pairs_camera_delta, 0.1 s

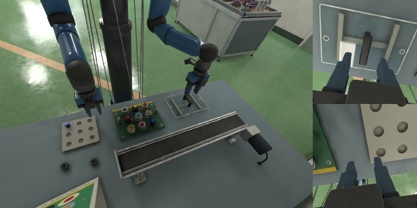R -279 36 639, -11 63 77, -92 24 -32, 32. L 184 -64 741, -11 63 77, -92 23 -33, 46. Base. Camera 614, 12 -64 -76

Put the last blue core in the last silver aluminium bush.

R: position x=-51 y=+15 z=-16 rotation rx=-0.4 ry=-0.4 rz=+0.3 | L: position x=+0 y=+0 z=+0 | base forward=+0 left=+0 turn_left=+0.0
